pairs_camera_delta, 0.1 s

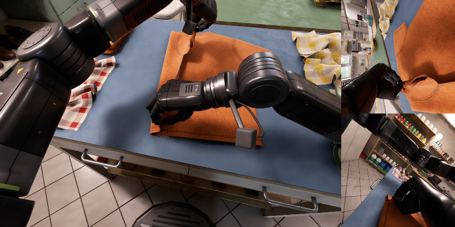R -19 18 393, -35 48 81, -92 -31 -22, 0, tips 15 42 122, 21 57 125, 4 58 124, -12 54 121, -28 56 109. L 82 -293 551, -23 -3 97, -97 7 -23, 0, tips 17 -47 121, 21 -59 126, 4 -51 124, -12 -49 122, -27 -51 109. Base. Head 9 46. Camera 1239, -3 -56 -83

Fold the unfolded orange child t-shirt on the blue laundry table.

R: position x=+5 y=+3 z=+3 rotation rx=+0.2 ry=-1.3 rz=+0.8 grip=-1 thumb thumb_x=+0 thumb_y=+4 thumb_z=-1 index index_x=+0 index_y=-4 index_z=-1 middle middle_x=+0 middle_y=-1 middle_z=-1 ring ring_x=+0 ring_y=+0 ring_z=+0 little little_x=+0 little_y=+0 little_z=+0 | L: position x=+14 y=+8 z=+9 rotation rx=+0.6 ry=-0.6 rz=-0.1 thumb thumb_x=+3 thumb_y=-23 thumb_z=-13 index index_x=-1 index_y=+22 index_z=-9 middle middle_x=+0 middle_y=+5 middle_z=-3 ring ring_x=+0 ring_y=+0 ring_z=+0 little little_x=+0 little_y=+0 little_z=+0 | base forward=+0 left=+0 turn_left=+0.0 | head pan=-0.1 tilt=+0.0
